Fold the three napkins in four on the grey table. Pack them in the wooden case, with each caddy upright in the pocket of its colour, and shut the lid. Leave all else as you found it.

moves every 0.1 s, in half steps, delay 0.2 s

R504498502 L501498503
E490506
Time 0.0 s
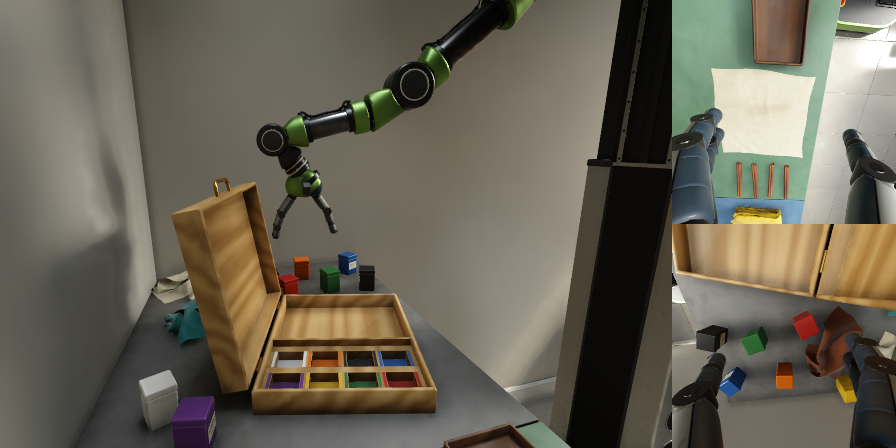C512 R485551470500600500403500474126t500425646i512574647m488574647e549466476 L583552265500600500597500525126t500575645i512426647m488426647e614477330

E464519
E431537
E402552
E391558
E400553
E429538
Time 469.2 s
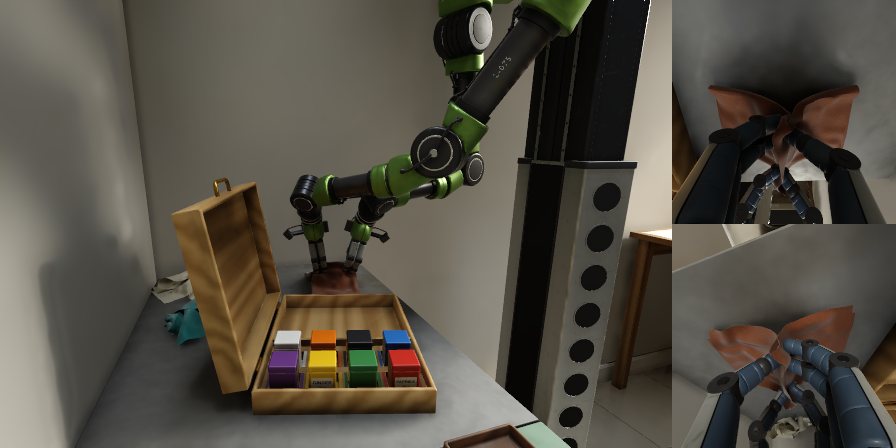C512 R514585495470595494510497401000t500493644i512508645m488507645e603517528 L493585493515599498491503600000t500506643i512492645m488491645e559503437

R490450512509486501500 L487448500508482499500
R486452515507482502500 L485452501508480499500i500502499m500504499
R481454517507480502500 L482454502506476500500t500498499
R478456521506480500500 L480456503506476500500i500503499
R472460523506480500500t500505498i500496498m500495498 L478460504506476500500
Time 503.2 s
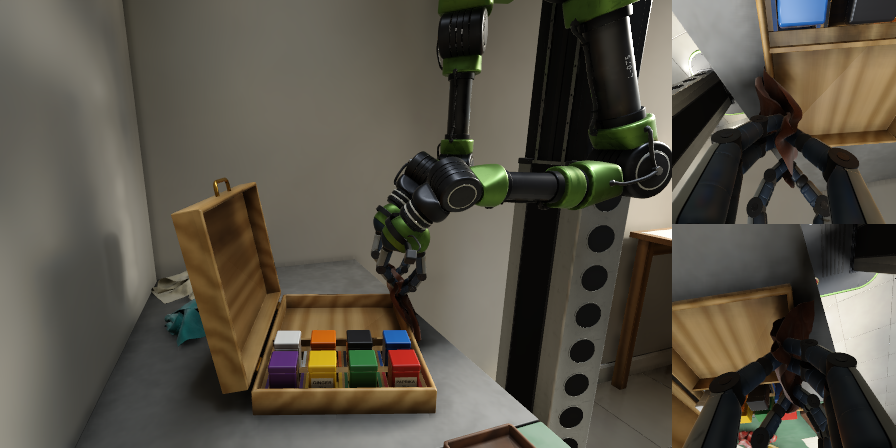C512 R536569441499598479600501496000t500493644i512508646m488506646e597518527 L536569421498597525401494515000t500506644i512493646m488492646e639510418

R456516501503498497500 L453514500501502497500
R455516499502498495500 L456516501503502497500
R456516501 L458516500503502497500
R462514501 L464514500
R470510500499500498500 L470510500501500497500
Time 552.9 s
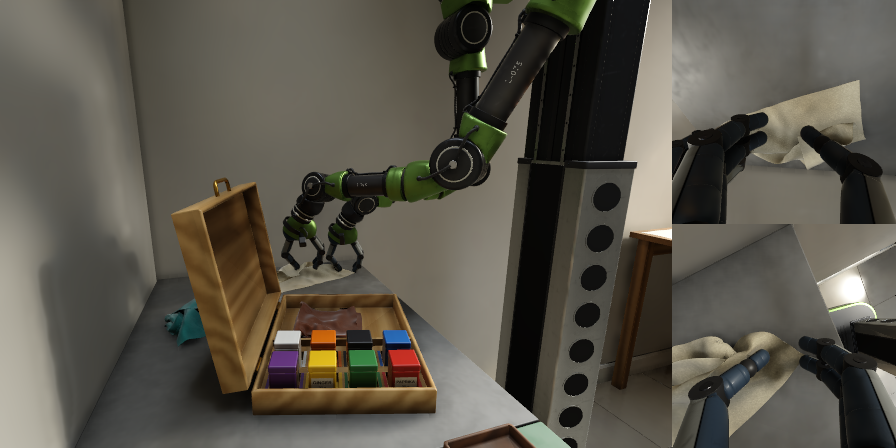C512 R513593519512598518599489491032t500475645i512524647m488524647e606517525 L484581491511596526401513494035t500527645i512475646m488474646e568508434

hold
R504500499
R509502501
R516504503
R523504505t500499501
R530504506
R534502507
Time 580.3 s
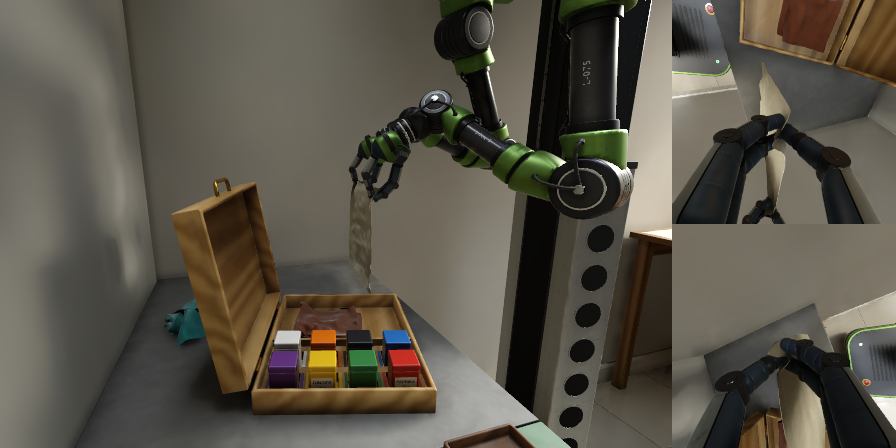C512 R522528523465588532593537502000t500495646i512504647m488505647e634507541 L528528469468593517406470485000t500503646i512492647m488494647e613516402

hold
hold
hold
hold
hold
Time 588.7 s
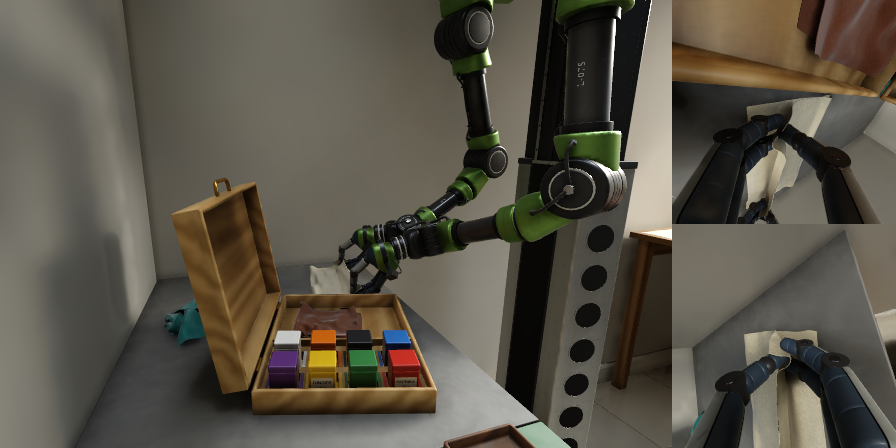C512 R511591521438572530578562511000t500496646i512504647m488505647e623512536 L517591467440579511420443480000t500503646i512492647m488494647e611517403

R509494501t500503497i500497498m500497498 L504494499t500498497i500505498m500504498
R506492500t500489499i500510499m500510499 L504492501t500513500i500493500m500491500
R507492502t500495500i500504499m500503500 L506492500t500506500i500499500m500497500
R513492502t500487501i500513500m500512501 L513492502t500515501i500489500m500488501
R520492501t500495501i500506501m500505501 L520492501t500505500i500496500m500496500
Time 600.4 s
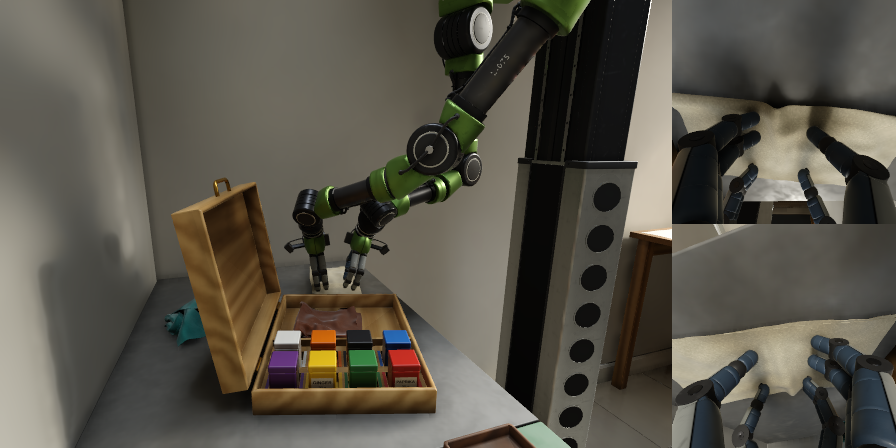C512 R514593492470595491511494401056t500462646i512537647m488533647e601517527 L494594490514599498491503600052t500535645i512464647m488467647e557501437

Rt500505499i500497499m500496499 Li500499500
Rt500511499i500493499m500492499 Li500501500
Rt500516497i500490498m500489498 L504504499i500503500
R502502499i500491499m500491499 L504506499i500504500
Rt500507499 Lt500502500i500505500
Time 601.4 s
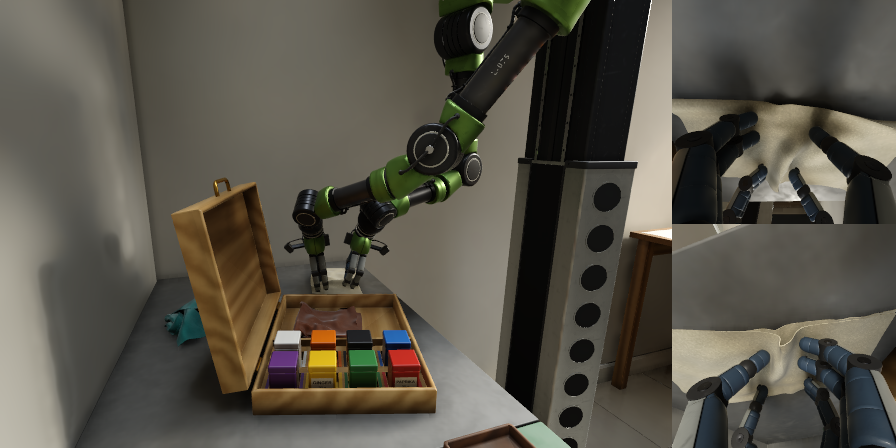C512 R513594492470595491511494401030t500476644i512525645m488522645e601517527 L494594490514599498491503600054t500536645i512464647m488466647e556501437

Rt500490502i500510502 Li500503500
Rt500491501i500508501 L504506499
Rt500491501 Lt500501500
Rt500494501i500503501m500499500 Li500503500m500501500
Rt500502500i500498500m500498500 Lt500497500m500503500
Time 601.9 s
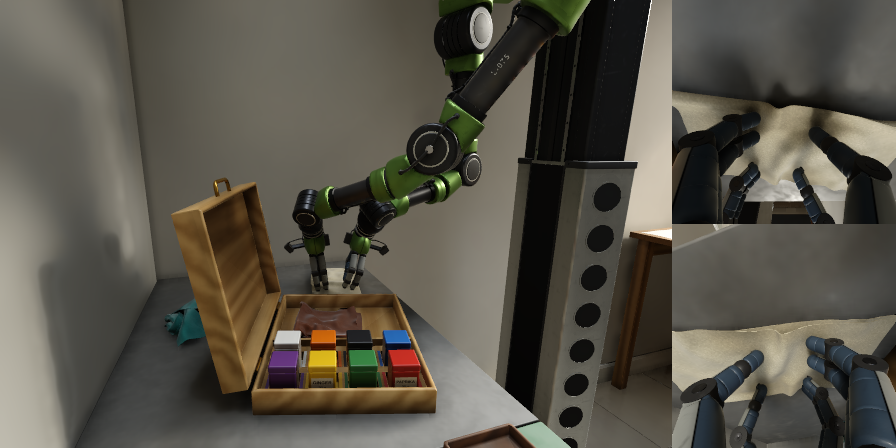C512 R513594491470595491511494401046t500469645i512532646m488533646e600517527 L494594490514599498491503600053t500536645i512467647m488466647e556501437

Rt500508499i500493499m500495499 Lt500490499i500507499m500507499
Rt500513497i500489498m500491498 L504504499t500484497i500512498m500512498
Rt500513497i500489498m500491498 Lt500483497i500512498m500512498
Rt500512498i500488499m500491499 L504504499t500487497i500511498m500510498
R503504501t500505500i500492500m500495500 L504504499t500495500i500506500
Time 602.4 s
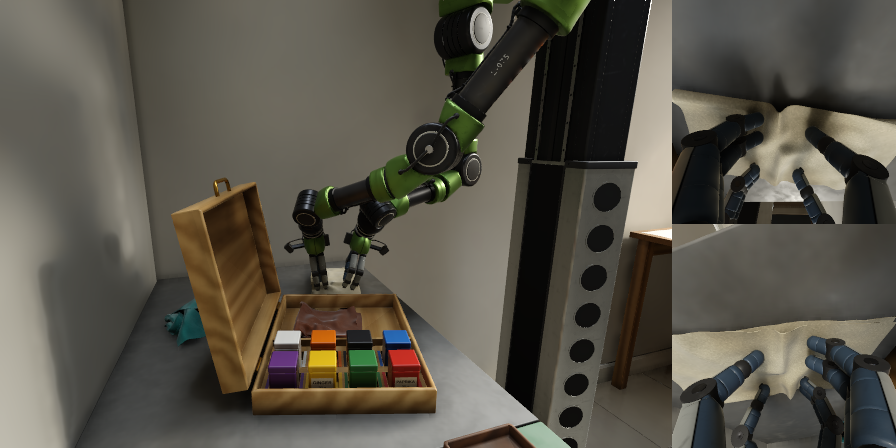C512 R513594492470595491511494401041t500472644i512532646m488529646e600517527 L494594490514599498491503600039t500529644i512472645m488472646e556501438

Rt500501501i500495500 Lt500499501i500503501m500503500
Rt500498502i500498501 L504504499t500502502m500500501
Rm500501501 Lt500503502i500499502m500499502
R501506502t500498501i500499501 L504506499
Rt500498501
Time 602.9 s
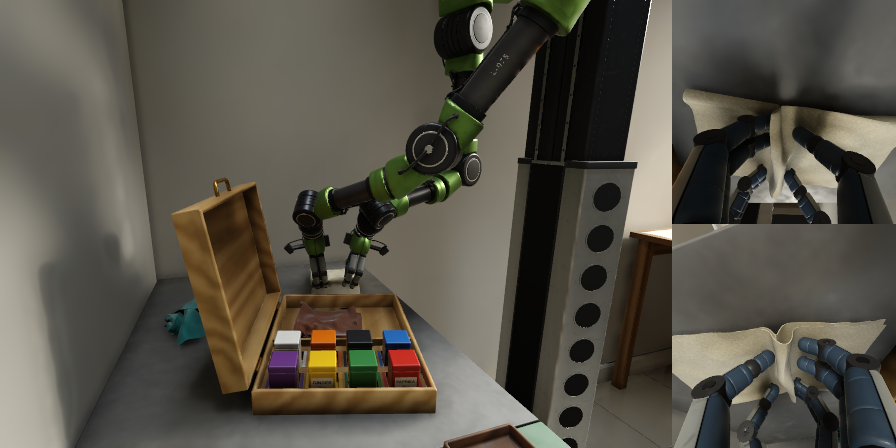C512 R513594491470595490511494401024t500481644i512523645m488521645e600517527 L494595490514599498491504600019t500518643i512482644m488481645e556501438

hold
Rt500498501i500500501m500501500 Lt500504501i500498501m500499500
Rt500495501i500502501m500503500 L504506499t500507502i500494502m500496501
R503506501t500492502i500504502m500505501 Lt500510502i500491502m500493501
Lt500510502i500490502m500493501
Rt500491502i500505502 Lt500510502i500490502m500495500
R503506501t500491501i500506502 L506506498t500509502i500491502
Rt500490501i500507502m500501500 Lt500509502i500491502
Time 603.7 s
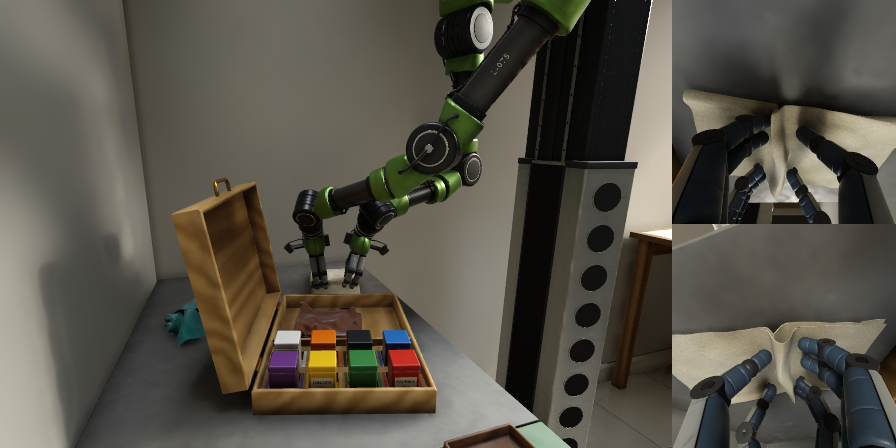C512 R513594491470595491511494401030t500477645i512523645m488526646e600517527 L494594490514599498491503600029t500523644i512478645m488475647e556501438

Rt500491501i500507502 L506506498t500509502i500492502
R503506503t500492501i500508502 Lt500508501
Rt500495501i500505502m500499500 L506506498t500505501m500501500
Rt500501500i500500501m500497499 Lt500498500i500501500m500502500
R503506501t500509499i500494499m500493499 L506504498t500491498i500506499m500506499
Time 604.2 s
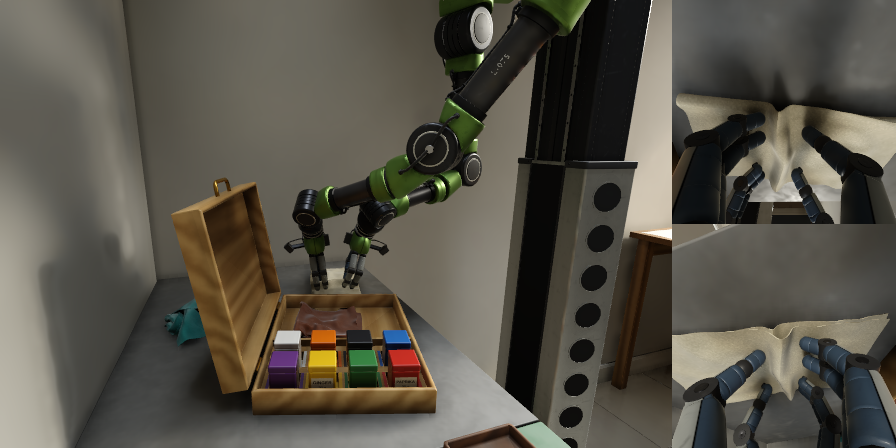C512 R513594491470595491511494401039t500470645i512525646m488527647e600517527 L494594490514599498491503600040t500529645i512471647m488473647e556501438

Rt500515496i500489497m500490497 Lt500485496i500511498m500510497
Rt500515496i500487497m500490498 L506506498t500484495i500512497m500511497
Rt500512496i500487497m500491497 Lt500487496i500511498m500510497
Rt500505499i500493499m500495499 Lt500494499m500506499
Rt500500502i500498501m500498501 Lt500500502i500501501m500501501
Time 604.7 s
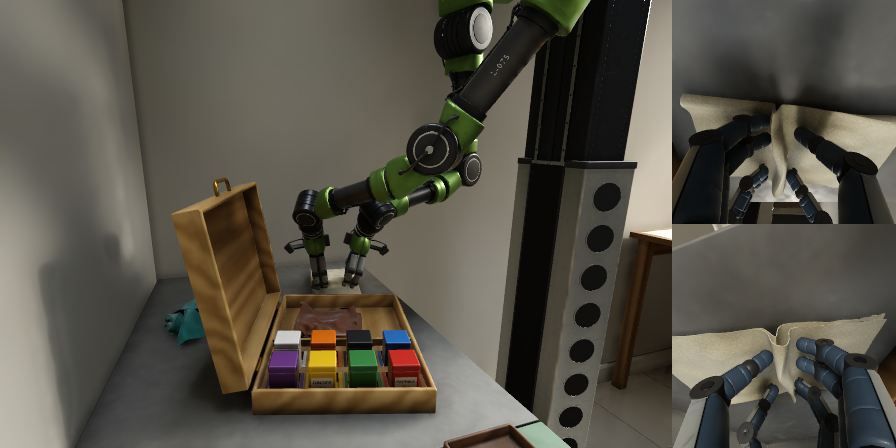C512 R513594492470595490511494401024t500480643i512521645m488520645e600517527 L494594490514599498491503600024t500520643i512477645m488480645e557501437

R502502499t500496503i500501502m500501502 L502502499t500503503i500499502
R502504499m500502502 L502504499t500504503m500498502
Ri500502502 L504506499t500503502i500498502
Rt500498501 Lm500499501
Rt500498501i500503502 Lt500503502i500497502
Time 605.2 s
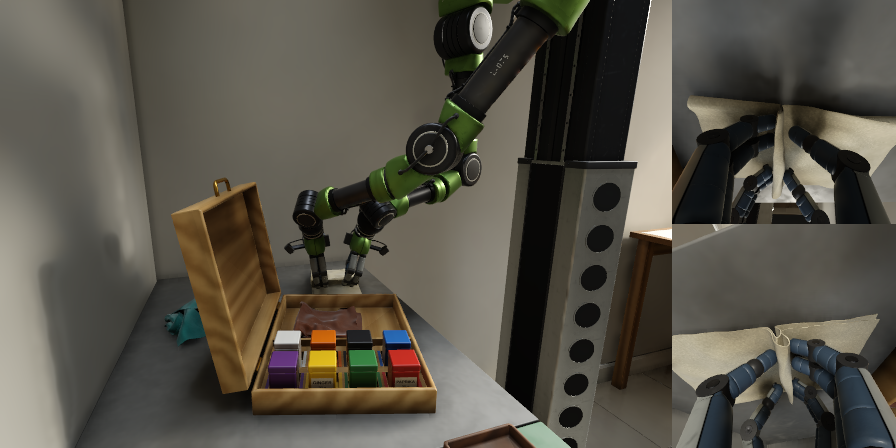C512 R513594492470595491511494401013t500484643i512513644m488515645e600517527 L494595490514599498491503600012t500514643i512485644m488485645e556501438

Rt500497501i500504502m500502500 L504506499t500504502m500499501
R501506502t500496502i500507503m500503501 Lt500506502i500496502m500497501
Rt500494502i500509503m500505501 Lt500509502i500494502m500495501
Ri500509503m500505501 L504506499m500495500
Rt500493501i500510503 Lt500509502i500493502
R502506499t500493501i500511503 L504506499t500509502i500493503
Rt500492502i500512503 Lt500509502i500493503
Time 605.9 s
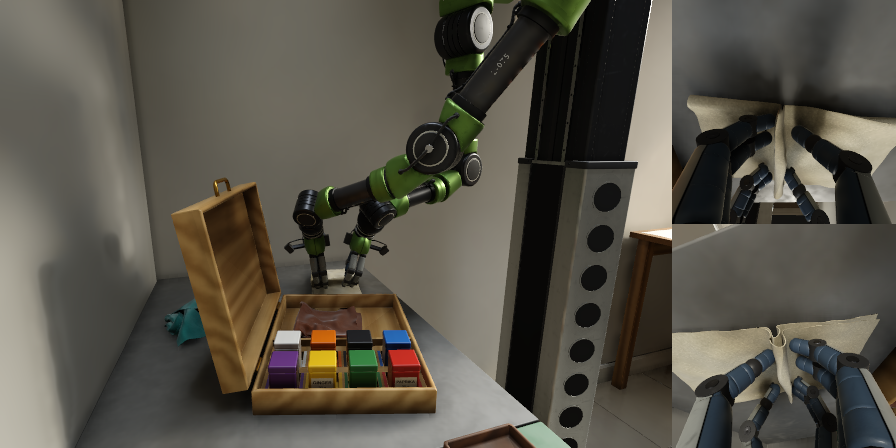C512 R513594492470595491511494401018t500482644i512515644m488520647e600517527 L494594490514599498491503600019t500517644i512483645m488479647e556501438

Rt500495502i500509503m500499500 L504504499t500507502m500501500
R503506501t500500501i500502502m500498500 Lt500500501i500498501
R503506501t500505498i500496500m500494498 L505506496t500494499i500502500m500504499
Rt500510497i500492499m500491498 Lt500489497i500506498m500507498
R503506501 L505506496i500507498m500507498
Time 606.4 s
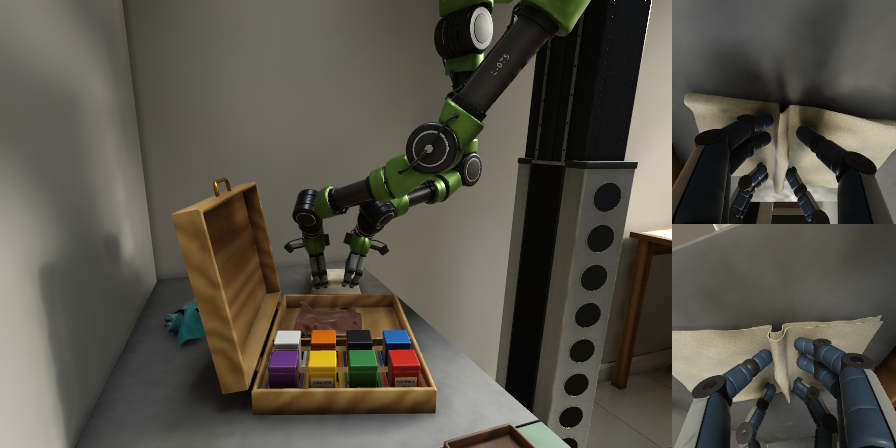C512 R513594492470595491511494401024t500479645i512519645m488520647e600517527 L494594491514599498491503600025t500522645i512480646m488479646e556501438

Rt500510496i500490497m500492497 Lt500489496i500509498m500509498
Rt500507498i500492498m500494498
Rt500503500i500495500m500497500 L504504501t500497499i500503500m500503499
Rt500498502i500500502m500501501 Lt500501502i500500502m500500501
Rt500497502 L504504499t500503502i500498502m500498501
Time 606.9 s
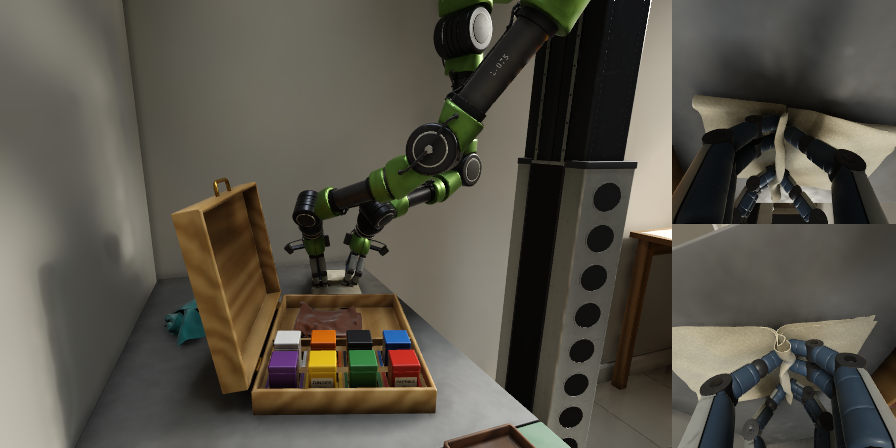C512 R513594492470595491511494401003t500490641i512510643m488511644e600517527 L494595490514599498491503600001t500508641i512490643m488489644e556501438

R502504499t500497502i500502502m500502501 L504506499t500504503i500497503m500497502
R500506500t500497501i500503502m500502501 Lm500498501
Rt500497501m500502501 Lt500503502i500496502m500498501
Rt500497501m500502501
Ri500504503 L504506499i500496502
Rt500498501 Lt500504501
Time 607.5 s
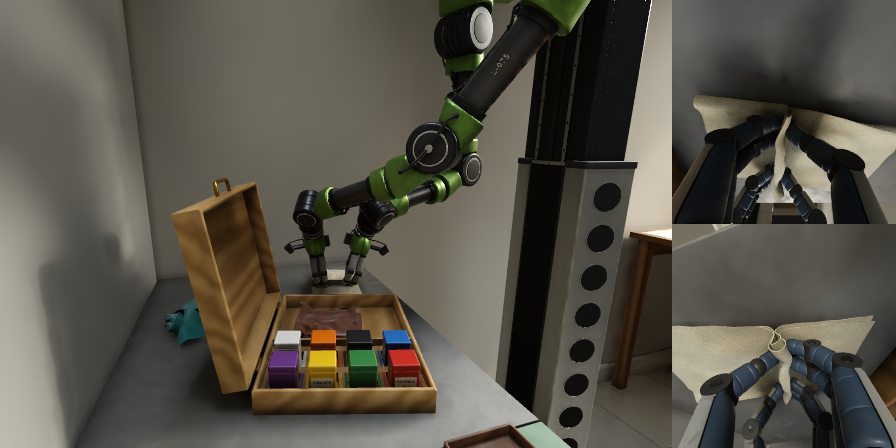C512 R513594492470595491511494401007t500487644i512509644m488512645e600517527 L494595490514599498491503600005t500510643i512490644m488487646e556501438

Rt500497502i500505503m500501501 Lt500505502i500495503m500499501
Rt500500501i500504502m500499500 Li500496503m500500501
R503506501t500504499i500501501m500496499 Lt500504502i500495503
Rt500508497i500497500m500493497 Lt500499500i500498501m500503499
Rt500506497i500498500m500494498 L505506496t500498500i500499501m500503499
R503504501t500508496i500495499m500493497 Lt500494498i500502500m500506498
Ri500495499m500495498 L505504496t500491497i500505499m500507497
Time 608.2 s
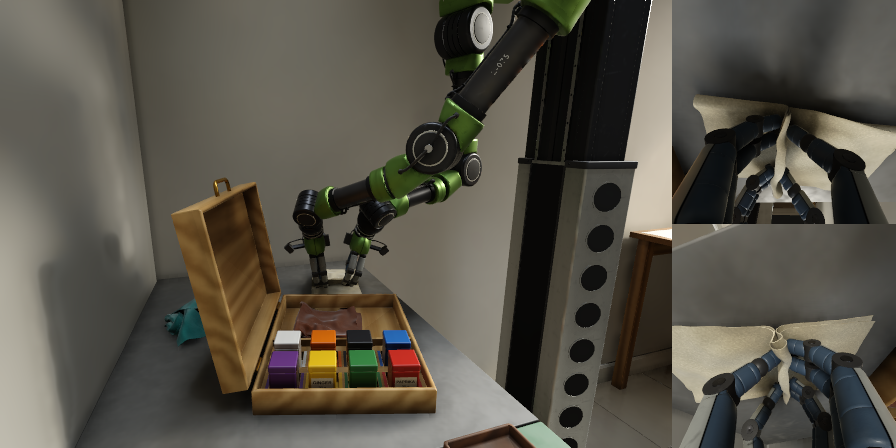C512 R513594492470595491511494401001t500491643i512509644m488510645e600517527 L494594491514599498491503600006t500511644i512490645m488487646e556501438

R501506502t500507497i500494499m500494498 L504504499t500489495i500507498m500509496
Ri500494499m500494498 Lt500490495i500507498m500509497
Rt500507497m500493498 L504504501
R503504501i500494498 L504506499m500508497
Rt500508497 Li500507498
R503506501i500493498
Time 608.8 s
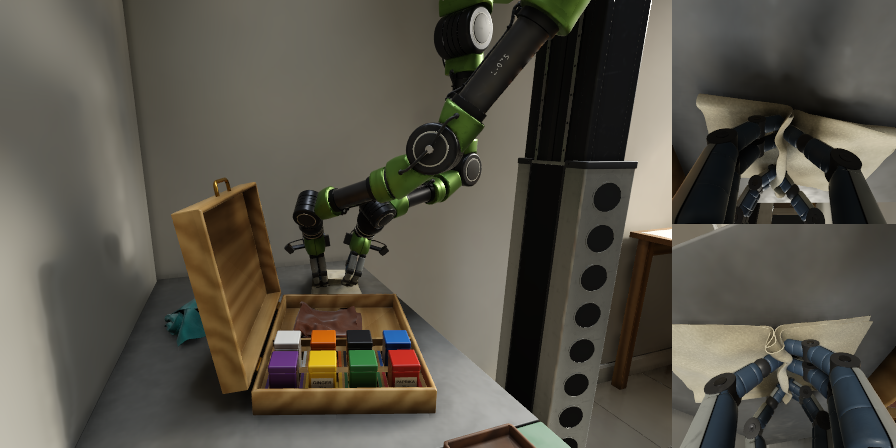C512 R513594491470595491511494401000t500493642i512507643m488508645e600517527 L494595490514599498491503600000t500507643i512492644m488491645e556501438

hold
Rm500493497
L504504499
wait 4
Rt500504499i500497500m500497498 Lt500495498i500503500m500504498
R503504501t500496502i500503502m500503501 Lt500503501i500497502m500499500
Rt500492503i500507503m500506501 Lt500508503i500494503m500495502
Rt500488503i500511503m500509502 Lt500512503i500490503m500492502
R503504501i500513504 Lt500512502i500489503
Ri500513504 L504504499t500512502i500488503
Rt500495501i500512504m500502500 Lt500510502i500490503m500498500
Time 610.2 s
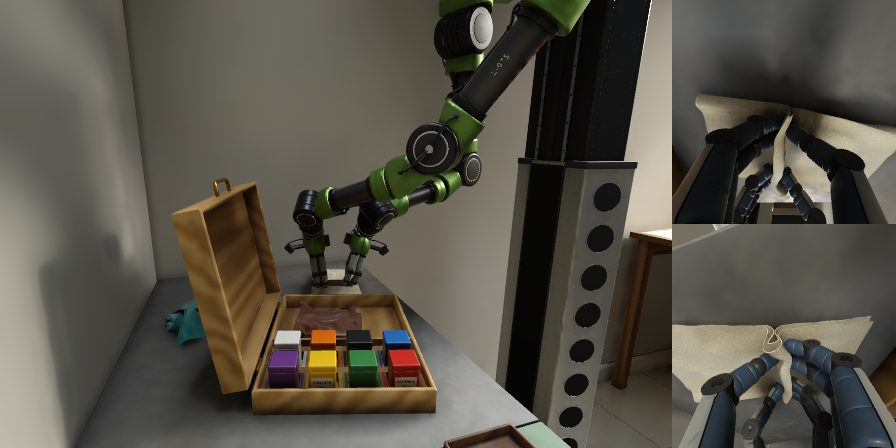C512 R513594492470595491511494401009t500486644i512510644m488514646e600517527 L494594490514599498491503600008t500512644i512489645m488486647e556501438

R503504501t500493501i500514504m500503500 L503504497t500511502i500488503m500497500
Rt500493501i500515504 L503504497t500510502i500489503
Rt500493501i500515503 L503504497i500489502
R502504499i500514503
Rt500494501i500515503m500503500 L505504496t500506501i500491502m500497500
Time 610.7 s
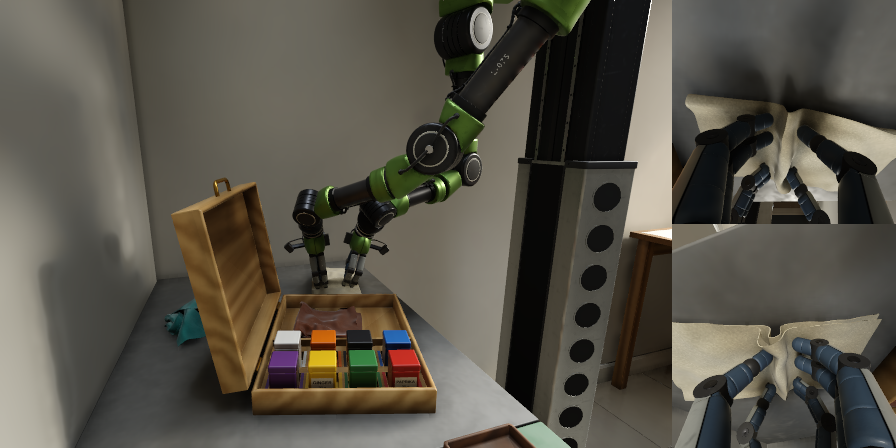C512 R513594492470595491511494401022t500479645i512517646m488518647e601517527 L494594491514599498491503600025t500523645i512480646m488481647e556501438

R502504499 L504502499i500493501
Rt500493501i500514502m500505500 Lt500507500i500492501m500495500
R502504499t500494500
Rt500492500i500512501m500506500 Lt500506499i500492500m500495499
R504502499i500509500m500504500 Li500494500
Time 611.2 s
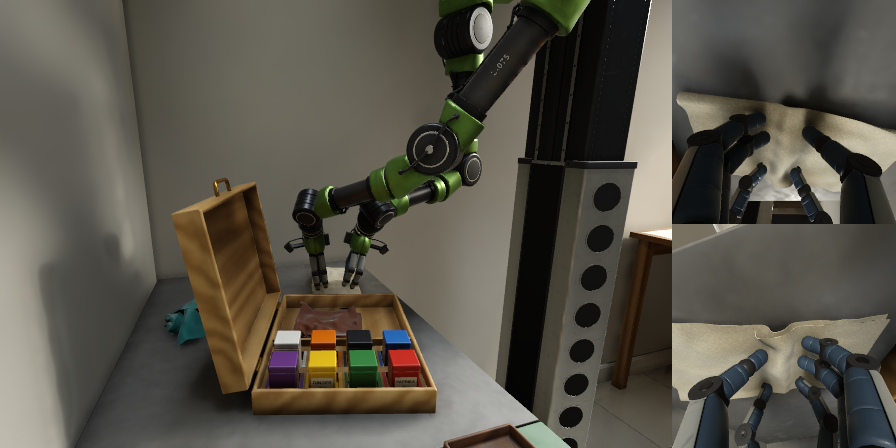C512 R513593492470595491511494401036t500473646i512529647m488523647e601517527 L494594491514599498491503600039t500530646i512471647m488477647e556501437

Rt500492500i500509500m500506500 Lt500505500i500492500m500494500
Rm500504500 L503502497t500504500i500494500m500496500
R503502501t500492499i500505499m500505500 Lt500506500i500491500m500494500
Ri500502499 Lt500506500m500496500
Rt500493499i500499499m500505499 L504504499t500508500i500491500m500495500
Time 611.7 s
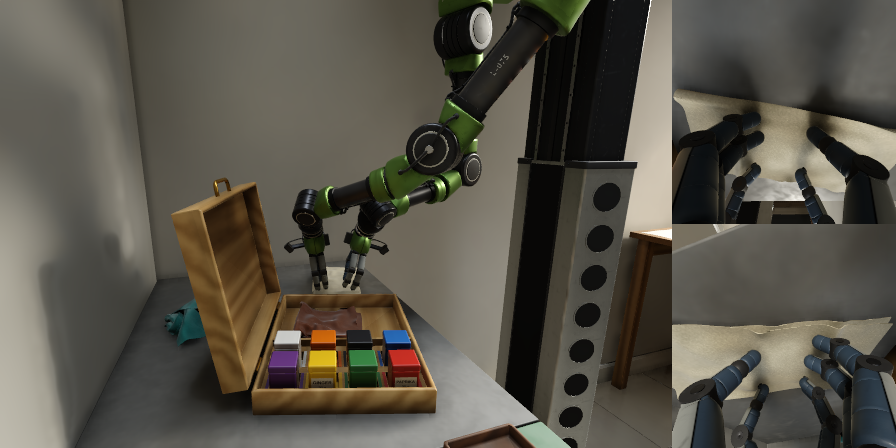C512 R513594492470595491511494401051t500466646i512539647m488529647e601517527 L494594491514599498491503600048t500534645i512467647m488471647e556501438

Rt500495500i500495500m500504500 Lt500507500
Rt500502501i500498500m500496500 L504502499i500496500m500497500
Rt500509500i500496500m500492499
Rt500515499i500493499m500487498 Lt500498500i500501500m500503500
Rt500516498i500491499m500489498 Lt500491499i500506499m500507499
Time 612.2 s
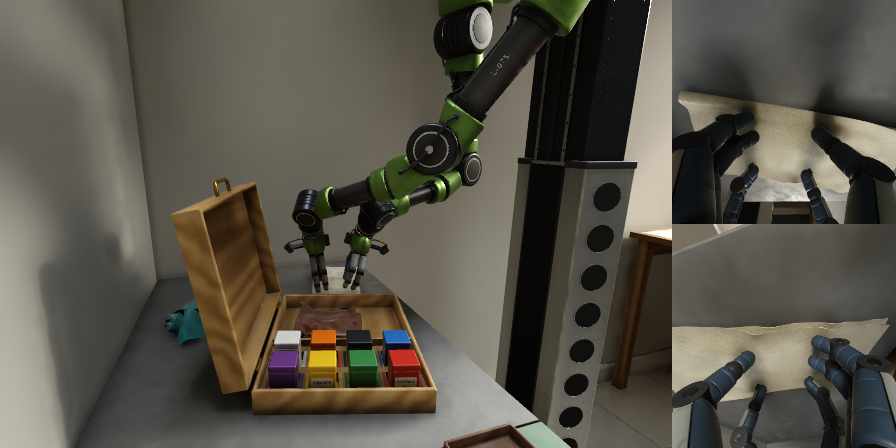C512 R514594492470595491511494401058t500460645i512538647m488532647e601517527 L494594490514599498491503600059t500539645i512460646m488465647e556501437

Rt500510499 Lt500486498i500510499m500511498
Rm500495500 L504502499t500486498i500511499m500510498
Rt500488502i500505501m500514502 L504502499t500492499m500507499
Ri500507501 Lt500497500m500504500
Ri500508501 Lt500500501i500503501m500502501
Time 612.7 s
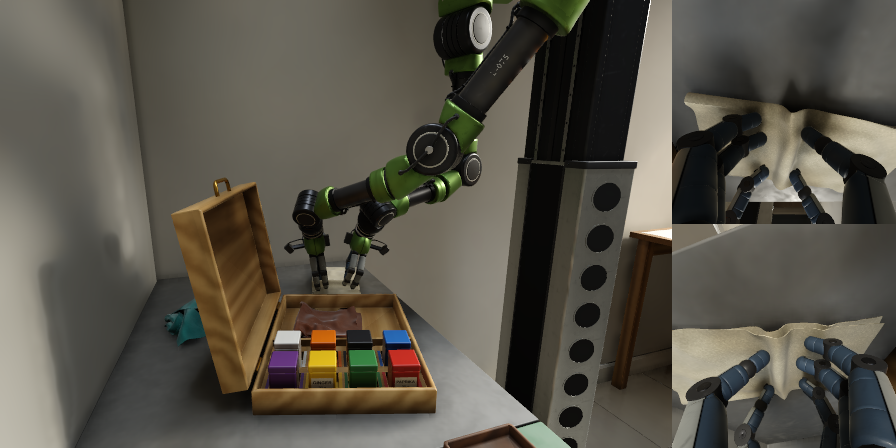C512 R513594492470595491511494401032t500476644i512530646m488520645e601517527 L494594490514599498491503600036t500526643i512469645m488475645e557501437

Rt500493501i500504501 L502502499i500501501
Ri500501500 Lt500502501m500500501
Rt500495501i500499500
Rt500493500i500501500m500503500 L502504499t500502501i500500501m500499501
Rt500492500i500502500 L502506499t500505501i500498501m500495501
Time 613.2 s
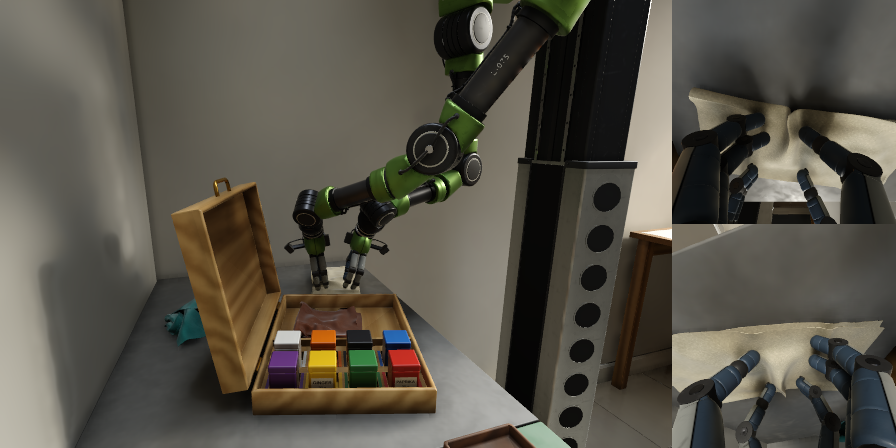C512 R514594492470595491511494401054t500465645i512536647m488535647e601517527 L494594490514599498491504600033t500525644i512471645m488478646e556501438

Rm500503500 Lt500510502i500493501m500489501
Rt500495500 L504506499t500513501i500491501m500486500
L504504499t500513501i500491501
Rt500498500 Lt500513501i500492501m500493500
L504502499t500511501i500493501m500497500
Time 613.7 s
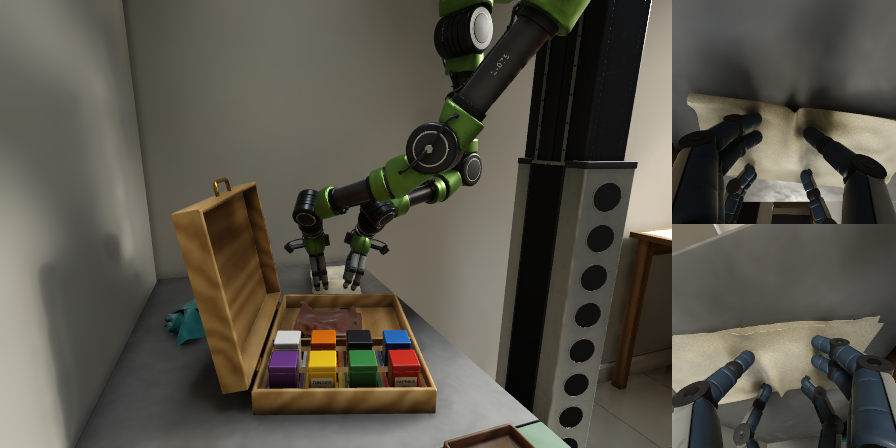C512 R514594492470595491511494401062t500459645i512538647m488538647e601517527 L494594490514599498491503600048t500532645i512467646m488467647e556501438

Li500494501
Rt500500501 Lt500507501i500494501
hold
Li500495500
Rt500501500 Lt500504500
Lt500498500i500502500m500502500
Lt500493499i500507499m500505499
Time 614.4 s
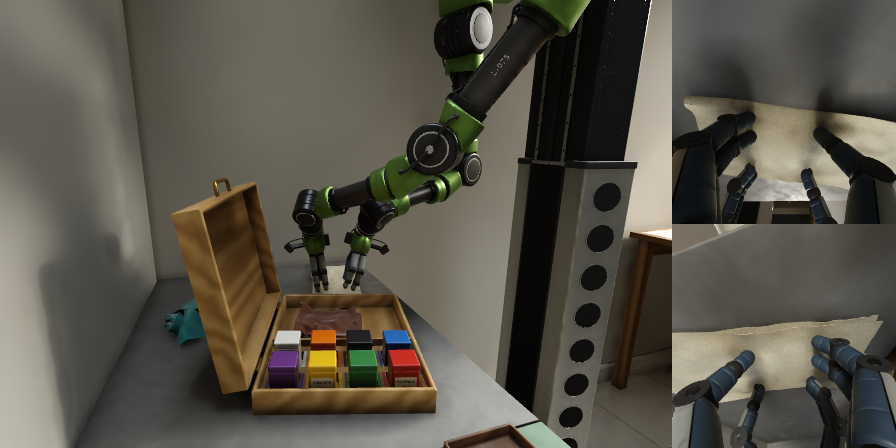C512 R514593492470595491511495401062t500459646i512538647m488538647e601517527 L494594490514599498491503600063t500541646i512461647m488462647e557501437

Rt500502500 Lt500488498i500511499m500508499
Lt500488498i500510499m500508499
L503502497t500492499
Rt500502500 Lt500497500i500505500m500504500
hold
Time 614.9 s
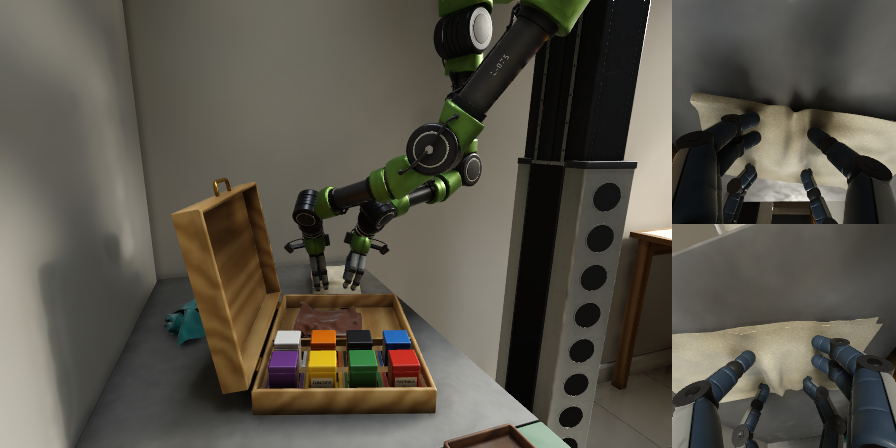C512 R514594492470595491511495401061t500460646i512538647m488538647e601517527 L494594490514599498491503600047t500532644i512467646m488469646e556501437

Lt500500501
Rt500502500 Lt500501501i500501501
Rt500503500
Rt500502500i500499500m500499500
R502496499t500502500m500500499 L504496499t500503501i500498501m500498501
R503490501m500499500 L503490501t500504501i500497501m500496501
R505484509498500501500t500505500i500497500m500497500 L503484509498500501500t500508501i500492501m500491501
R506482517t500506499i500495499m500495500 L502482518i500493500m500492500
